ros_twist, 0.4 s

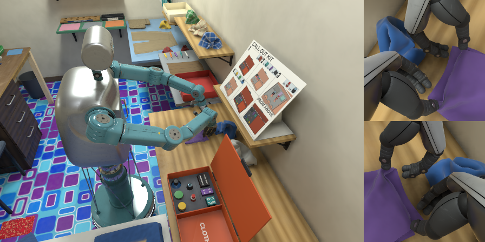R 601 -33 32, -31 0 -95, 84 47 -27, 20, tips 15 29 124, 21 64 125, 4 65 125. L 603 62 33, -31 1 -95, -84 47 27, 24, tips 15 -28 124, 21 -66 125, 4 -66 125. Base. Camera 234 -949 1012, 17 73 -66, 97 -23 0

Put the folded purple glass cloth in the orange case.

right_twist: {linear: {x: 0.005, y: -0.005, z: 0.056}, angular: {x: 0.00, y: 0.00, z: 0.00}}
right_gripper: {position: 0.035}
right_thumb: {thumb_x: 0.000, thumb_y: -0.011, thumb_z: 0.000}
right_index: {index_x: 0.000, index_y: 0.010, index_z: 0.000}
right_middle: {middle_x: 0.000, middle_y: 0.011, middle_z: 0.000}
left_twist: {linear: {x: 0.008, y: 0.011, z: 0.063}, angular: {x: 0.00, y: 0.00, z: 0.00}}
left_gripper: {position: 0.036}
left_thumb: {thumb_x: 0.000, thumb_y: 0.008, thumb_z: -0.001}
left_index: {index_x: 0.000, index_y: -0.009, index_z: 0.000}
left_middle: {middle_x: 0.000, middle_y: -0.010, middle_z: 0.000}
cmd_vel: {linear: {x: 0.000, y: 0.000}, angular: {z: 0.000}}
